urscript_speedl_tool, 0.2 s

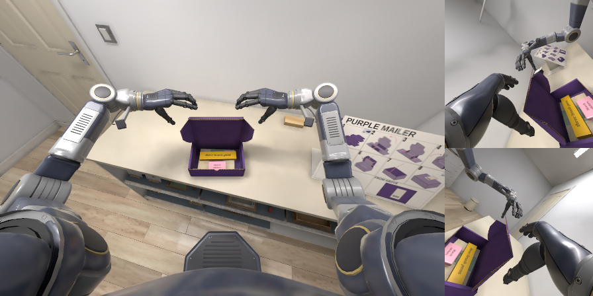R 107 385 441, -57 80 19, -81 -59 8, 96, tips 15 -13 123, 21 107 123, 4 107 125, -13 108 121, -28 103 103. L -150 384 436, 56 80 21, -80 59 -10, 96, tips 15 13 123, 21 -107 124, 4 -108 125, -12 -108 121, -28 -105 102. Base. Head 0 54. Camera 652, 0 81 59, 100 0 0

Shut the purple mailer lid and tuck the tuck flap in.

speedl(in_tool([0.010, 0.006, 0.059, 0.00, 0.00, 0.00]), a=5) # right
rq_move(0) # right
set_thumb([0.000, 0.000, 0.000]) # right
set_index([0.000, 0.000, 0.000]) # right
set_middle([0.000, 0.000, 0.000]) # right
set_ring([0.000, 0.000, 0.000]) # right
set_little([0.000, 0.000, 0.000]) # right
speedl(in_tool([0.002, 0.005, 0.055, 0.00, 0.01, 0.02]), a=5) # left
rq_move(0) # left
set_thumb([0.000, 0.000, 0.000]) # left
set_index([0.000, 0.000, 0.000]) # left
set_middle([0.000, 0.000, 0.000]) # left
set_ring([0.000, 0.000, 0.000]) # left
set_little([0.000, 0.000, 0.000]) # left
set_base([0.000, 0.000, 0.00])
set_head([0.00, 0.00])
